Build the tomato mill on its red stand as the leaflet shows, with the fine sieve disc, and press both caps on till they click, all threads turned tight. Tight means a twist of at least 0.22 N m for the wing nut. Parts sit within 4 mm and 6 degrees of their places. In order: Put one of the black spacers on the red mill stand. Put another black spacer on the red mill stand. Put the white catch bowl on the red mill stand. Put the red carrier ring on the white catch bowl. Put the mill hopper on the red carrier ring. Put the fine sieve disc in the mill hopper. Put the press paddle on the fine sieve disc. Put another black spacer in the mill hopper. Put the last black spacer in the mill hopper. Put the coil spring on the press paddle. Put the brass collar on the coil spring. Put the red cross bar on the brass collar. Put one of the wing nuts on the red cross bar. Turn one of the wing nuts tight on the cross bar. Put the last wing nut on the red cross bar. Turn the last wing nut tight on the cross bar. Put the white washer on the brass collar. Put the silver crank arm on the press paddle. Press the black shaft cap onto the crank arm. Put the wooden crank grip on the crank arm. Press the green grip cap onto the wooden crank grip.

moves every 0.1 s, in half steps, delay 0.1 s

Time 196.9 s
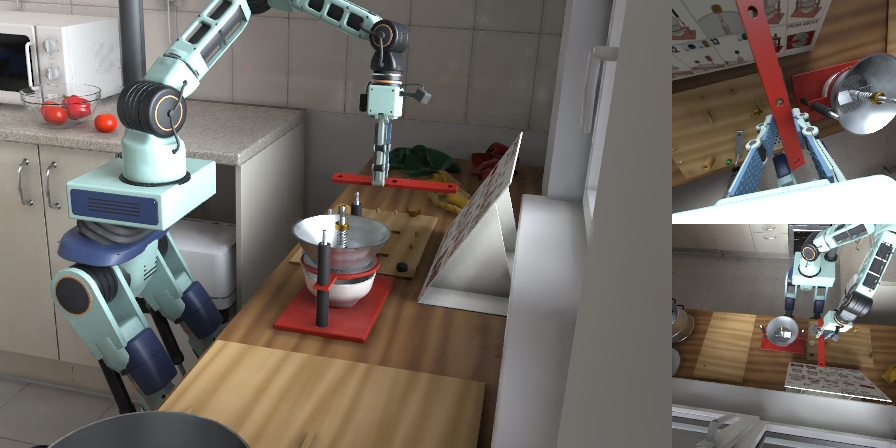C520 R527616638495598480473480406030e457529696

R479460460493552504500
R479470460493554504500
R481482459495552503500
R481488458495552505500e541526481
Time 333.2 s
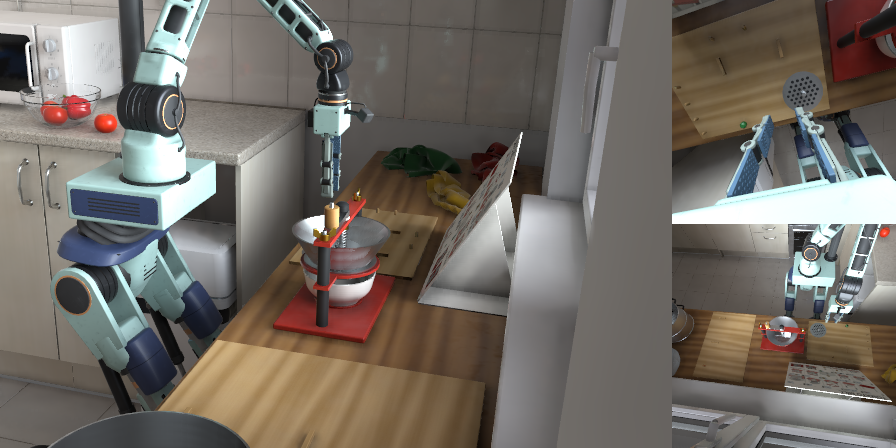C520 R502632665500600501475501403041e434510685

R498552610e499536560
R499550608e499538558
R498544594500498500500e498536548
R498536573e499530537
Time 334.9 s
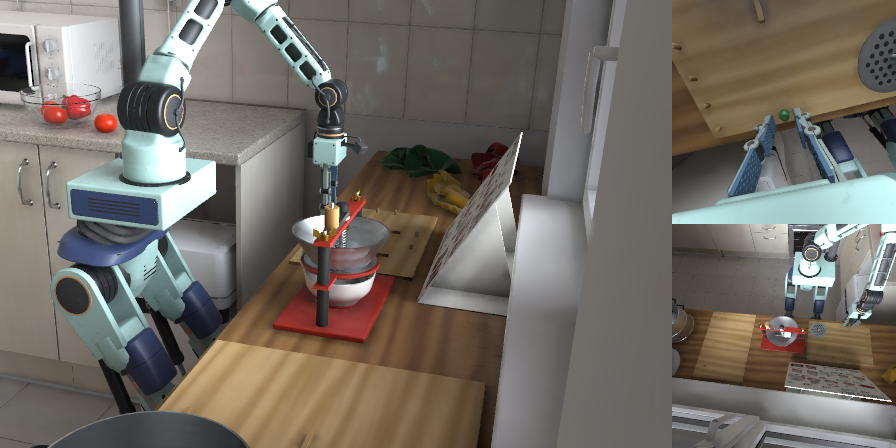C520 R501658697500600500475500403034e439527707

R500510500
R500504500
R500502500
hold
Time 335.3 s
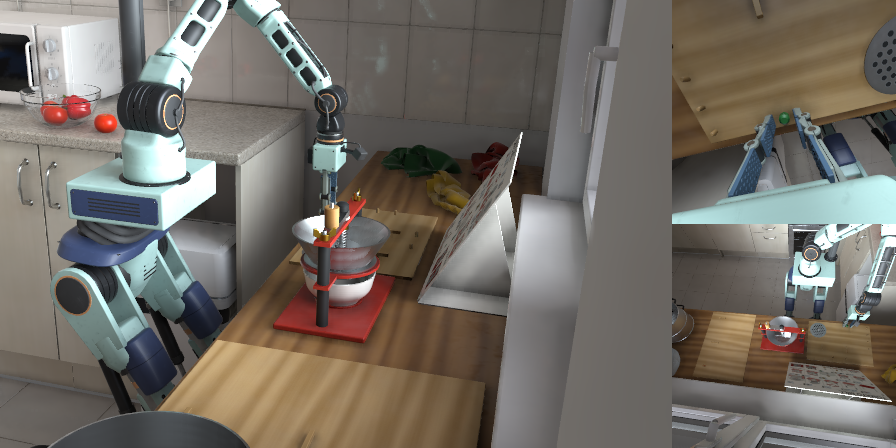C520 R501661697500600500475500403034e440528707

hold
hold
R500500500500500500475
hold
hold
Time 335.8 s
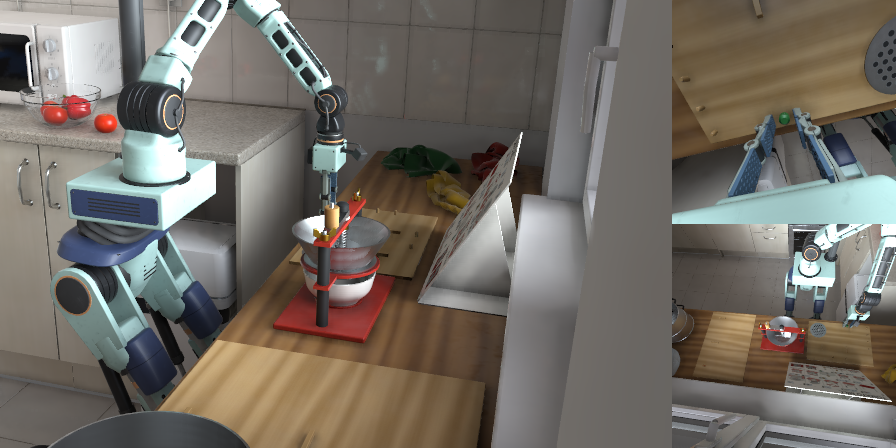C520 R501661697500600500475500403031e440528707

hold
hold
hold
hold
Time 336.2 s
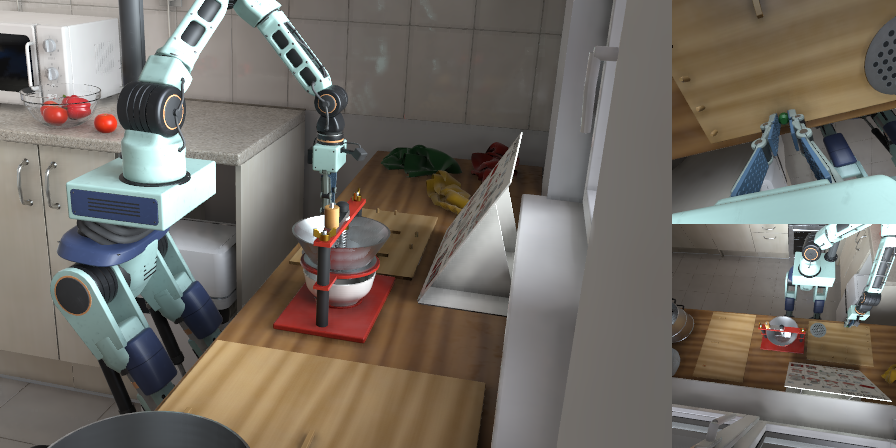C520 R501661697500600500475500403017e440528707

hold
R499470490e484486494
R500440475
R501430442
R506434412500500500500
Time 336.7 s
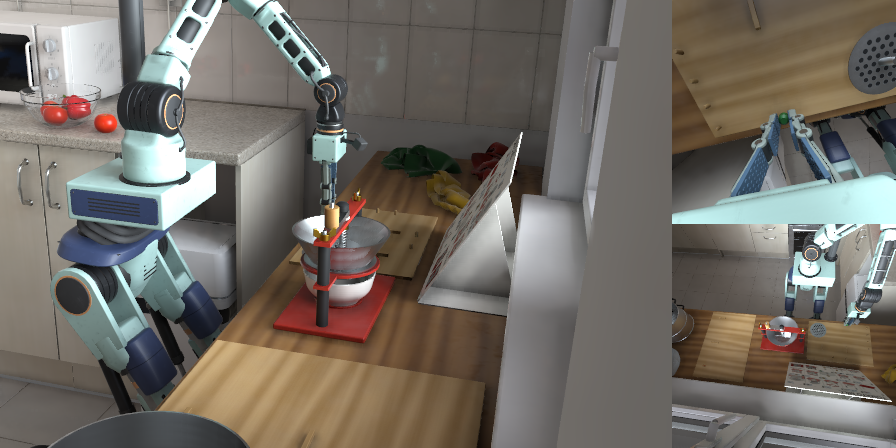C520 R501652692500600501475501403017e437525705

R506434397e497456443
R505432393e496462445
R505434393500500500500e496466443
R505434391e496470443
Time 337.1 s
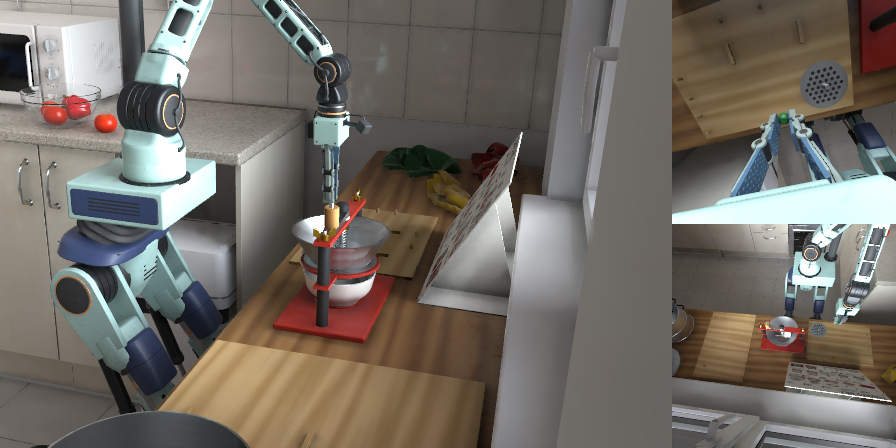C520 R502638670501600502475502403017e436514692

R503434394e496474445
R505432391e497476447
R505434393500500500500e502482452
R507432393
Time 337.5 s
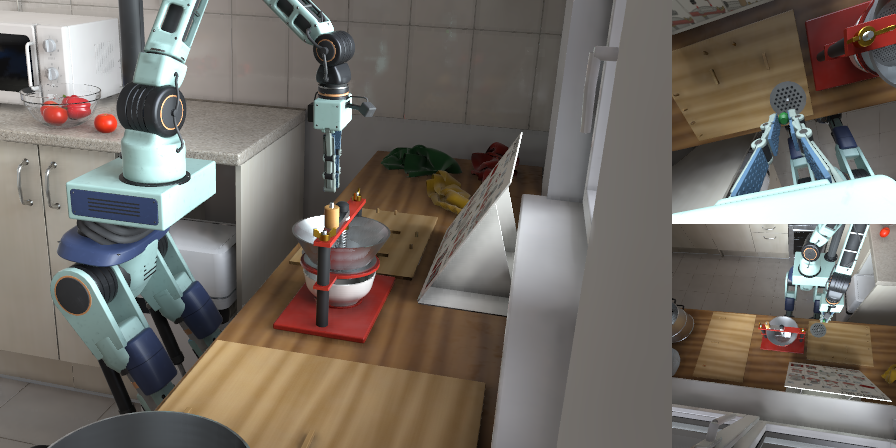C520 R502623647501600503475503403017e434508679

R505436391
R504440389500500500500
R504448387e532502465
R505456385e546510469
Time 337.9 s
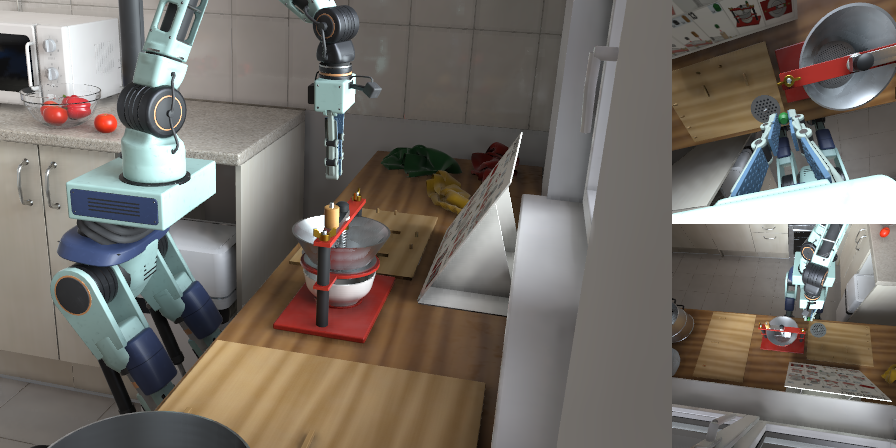C520 R503609623501600504475505403017e436505668

R507470383500500500500e557516464
R507478376e567522458
R506482374500500500500e569526449
R504484379e563530440
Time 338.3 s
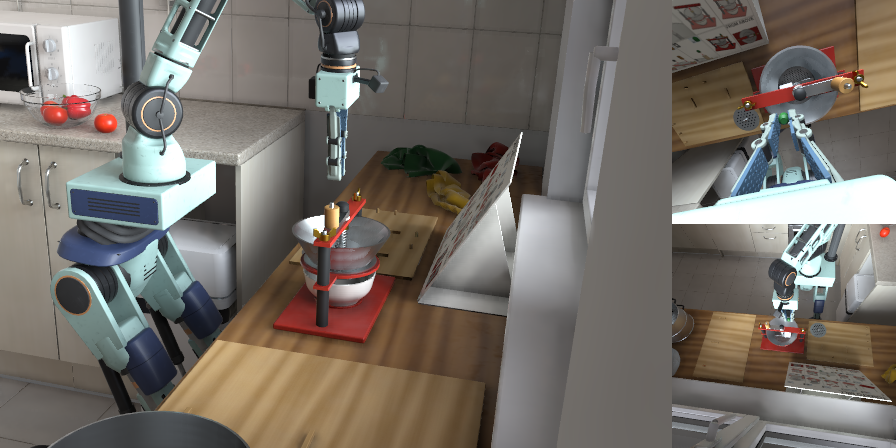C520 R505602596501600506476506403017e448508659

R502486390499500498500e552530439
R502488406e543528443
R504498435499500498500
R503508462
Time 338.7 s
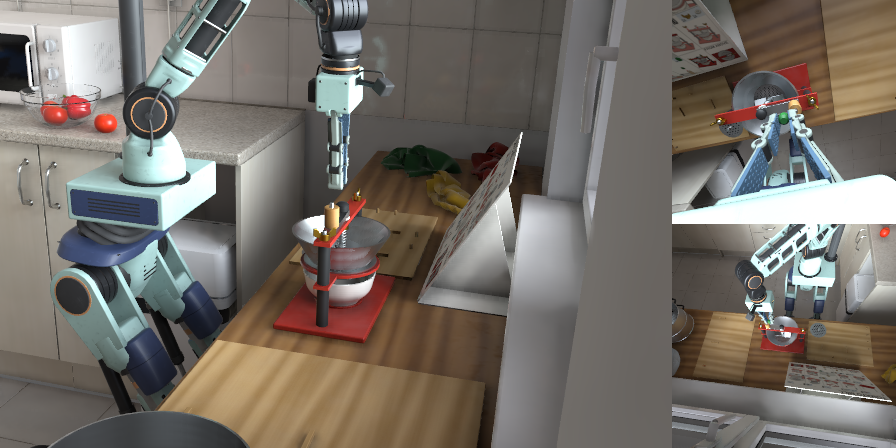C520 R505599574501600507476507403017e461515646

R500508485
hold
R500500500
hold
